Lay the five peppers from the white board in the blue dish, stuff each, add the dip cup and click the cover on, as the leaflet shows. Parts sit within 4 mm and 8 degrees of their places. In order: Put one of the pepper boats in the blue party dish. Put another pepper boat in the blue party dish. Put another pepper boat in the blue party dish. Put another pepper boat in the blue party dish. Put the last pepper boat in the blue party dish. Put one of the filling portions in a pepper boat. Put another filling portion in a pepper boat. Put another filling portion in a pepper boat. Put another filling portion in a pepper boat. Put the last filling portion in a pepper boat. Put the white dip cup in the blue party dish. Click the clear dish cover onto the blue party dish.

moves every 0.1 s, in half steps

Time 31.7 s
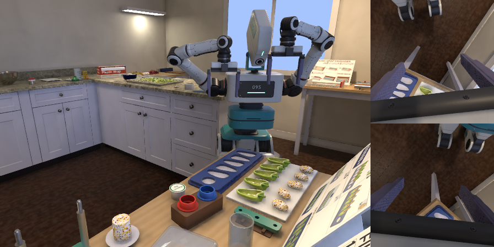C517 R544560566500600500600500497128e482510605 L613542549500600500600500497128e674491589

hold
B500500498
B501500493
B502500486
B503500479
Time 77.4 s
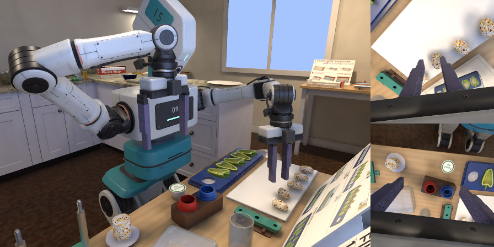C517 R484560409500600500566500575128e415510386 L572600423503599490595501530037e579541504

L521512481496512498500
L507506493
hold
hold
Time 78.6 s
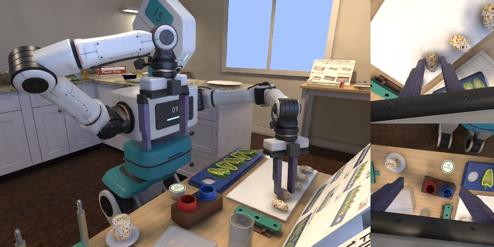C517 R484560409500600500566500575128e415510386 L575610421503599488597500525037e579546504

hold
L500500500500500500486
hold
L500500500
hold
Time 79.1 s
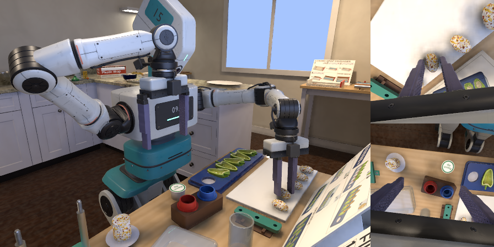C517 R484560409500600500566500575128e415510386 L575610421503599488597500525033e579546504

hold
hold
hold
hold
hold
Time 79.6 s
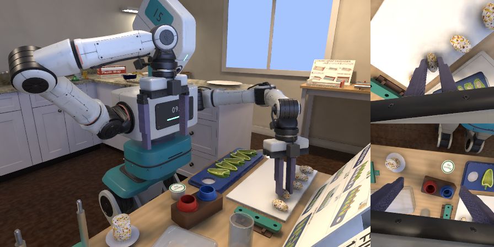C517 R484560409500600500566500575128e415510386 L575610421503599488597500525025e579546504

L500490500
L498476501
L490454507500496500500
L476440518500492500500
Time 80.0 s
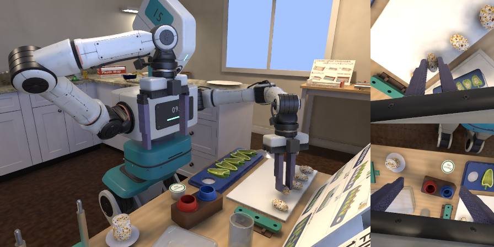C517 R484560409500600500566500575128e415510386 L574604421503599488596500526024e579544504

L450448537500484500500e503462527
L425470557500474500500
L408488568500468500500
L401498572501466502500
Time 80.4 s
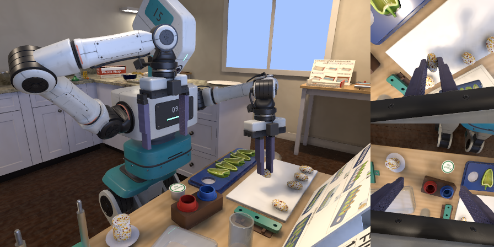C517 R484560409500600500566500575128e415510386 L559597432506599488590500543024e580537511

L400500573501466502500
L398502574501466502500e493472507
L400504573502466503500e487468499
L408508568502468503500e485470491
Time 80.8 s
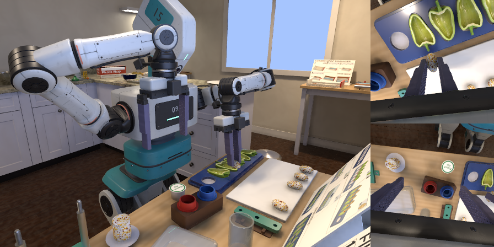C517 R484560409500600500566500575128e415510386 L537597448509599490576500565024e579531513

L430512551501476502500e488482486
L456514531501484502500e491492487
L478512514
L493508504
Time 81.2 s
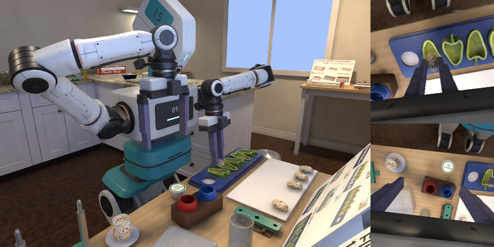C517 R484560409500600500566500575128e415510386 L527599456510599491567500574024e577528511

hold
L500500500501500502500
hold
L500500500
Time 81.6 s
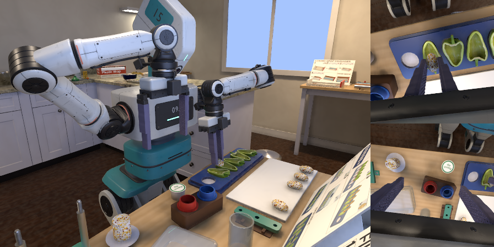C517 R484560409500600500566500575128e415510386 L526600456509599491567500574024e577528511

L500502500
L500512500
L500522500
L500528500
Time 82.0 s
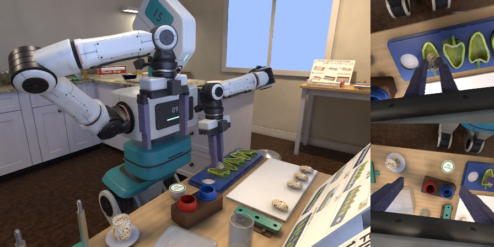C517 R484560409500600500566500575128e415510386 L526603456509599492567500574024e577530510

L500528500
L500522500
L500514500
L500506500
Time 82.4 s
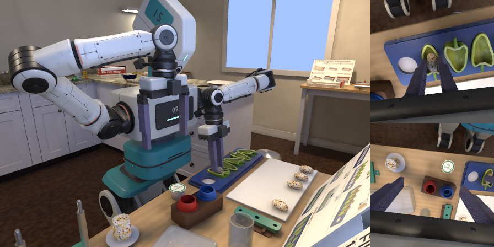C517 R484560409500600500566500575128e415510386 L526607456509599492567500574024e578532509

L500504500500500500512
hold
hold
hold
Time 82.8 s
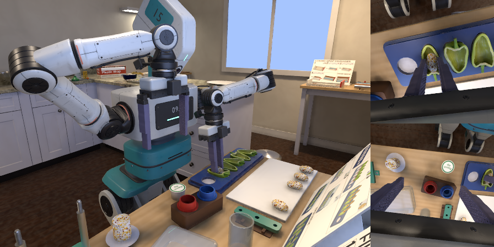C517 R484560409500600500566500575128e415510386 L526608456509599492567500574034e578533509

hold
hold
hold
hold
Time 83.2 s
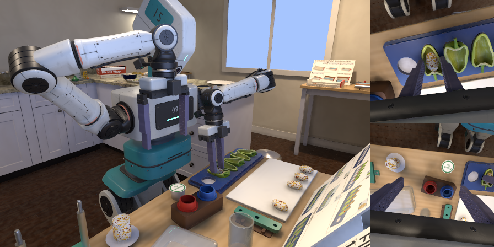C517 R484560409500600500566500575128e415510386 L526608456509599492567500574036e578533509

L500488500
L502474496
L512462482501502502500
L529458464504504502500
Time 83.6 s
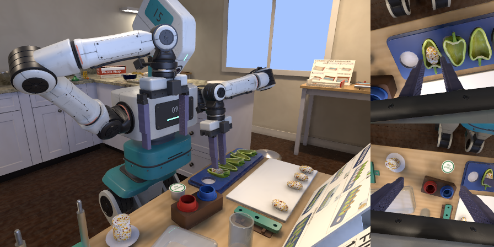C517 R484560409500600500566500575128e415510386 L528601453508599492568500573036e578531510

L549472437506506506500
L567490416508508509500e494514473
L576500405510508508500
L577502402510508508500
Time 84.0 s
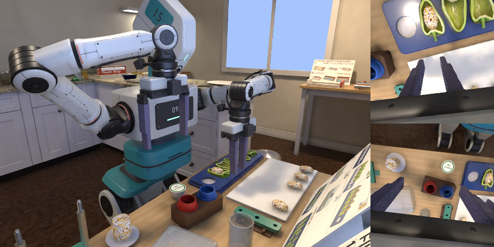C517 R484560409500600500566500575128e415510386 L543599435501600499572500569036e576534504

L574502406507510507500
L573502411507510507500
L562502423506508506500
L548504438504506502500
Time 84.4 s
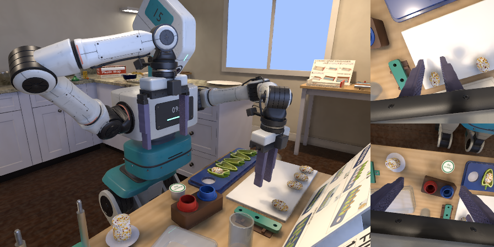C517 R484560409500600500566500575128e415510386 L558599417494600506576501565036e569539489

L543504445503504501500
L540506448503504501500
L532510458503504501500
L524512467503504501500
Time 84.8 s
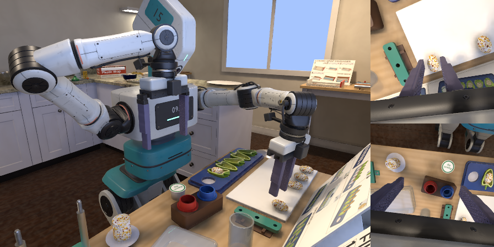C517 R484560409500600500566500575128e415510386 L565600407492599509578501562036e556542476

L516510480
L506508491
L504504495
hold
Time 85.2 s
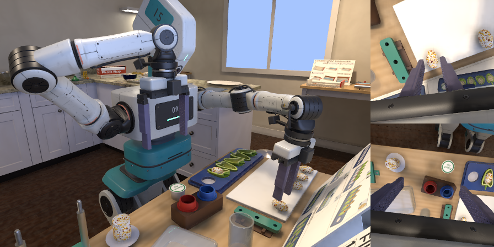C517 R484560409500600500566500575128e415510386 L567602405492599509579500562036e549544470

hold
L500500500
hold
hold
